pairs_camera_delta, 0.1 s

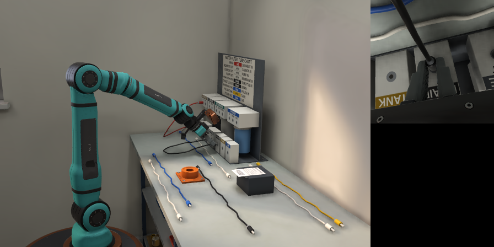R 140 99 1995, 68 66 33, -23 -23 94, 13. Camera 623, 0 -97 -24

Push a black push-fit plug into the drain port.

position x=+10 y=-1 z=+2 rotation rx=+0.2 ry=-0.1 rz=-0.3 grip=-13
